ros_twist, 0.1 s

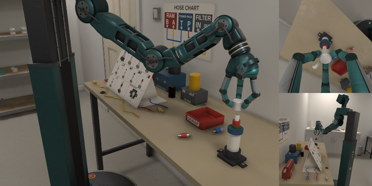R 623 -248 212, 1 1 -100, -70 71 0, 26, tips 0 -22 151, 19 11 151, -18 10 152. Base. Camera 418 -1008 527, -14 92 -36, 99 14 -2

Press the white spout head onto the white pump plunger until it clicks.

twist: {linear: {x: -0.001, y: -0.002, z: -0.010}, angular: {x: -0.02, y: 0.02, z: -0.04}}
gripper: {position: 0.026}
thumb: {thumb_x: 0.000, thumb_y: 0.000, thumb_z: 0.000}
index: {index_x: 0.000, index_y: 0.000, index_z: 0.000}
middle: {middle_x: 0.000, middle_y: 0.000, middle_z: 0.000}
cmd_vel: {linear: {x: 0.000, y: 0.000}, angular: {z: 0.00}}
